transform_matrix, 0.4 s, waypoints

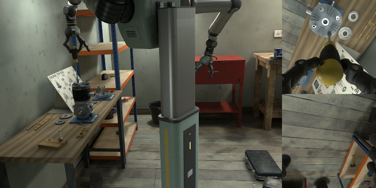R 95 -634 202, 26 5 -96, 62 76 21, 117, tips 0 -68 145, 23 67 147, 0 67 147, -23 67 147. L 590 74 443, 1 0 -100, 57 82 0, 27, tips 0 24 144, 23 -85 142, 0 -21 146, -23 -86 141. Base. Camera -784 1034 596, 64 -72 -27, -76 -65 -5
right matrix: -0.742 0.616 0.264 0.095 0.649 0.759 0.050 -0.634 -0.170 0.209 -0.963 0.202; gripper: 0.117; thumb: 0.000 -0.068 0.145; index: 0.023 0.067 0.147; middle: 0.000 0.067 0.147; ring: -0.023 0.067 0.147
left matrix: -0.822 0.570 0.006 0.590 0.570 0.822 0.000 0.074 -0.005 0.004 -1.000 0.443; gripper: 0.027; thumb: 0.000 0.024 0.144; index: 0.023 -0.085 0.142; middle: 0.000 -0.021 0.146; ring: -0.023 -0.086 0.141
base: 0.000 0.000 0.000

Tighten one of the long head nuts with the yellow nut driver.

right matrix: -0.742 0.616 0.265 0.094 0.649 0.759 0.050 -0.634 -0.170 0.209 -0.963 0.202; gripper: 0.118; thumb: 0.000 -0.069 0.145; index: 0.023 0.066 0.147; ring: -0.023 0.066 0.147
left matrix: -0.089 0.996 0.003 0.590 0.996 0.089 -0.002 0.073 -0.002 0.003 -1.000 0.443; gripper: 0.012; thumb: 0.000 0.004 0.137; index: 0.023 -0.080 0.144; middle: 0.000 0.011 0.132; ring: -0.023 -0.078 0.144
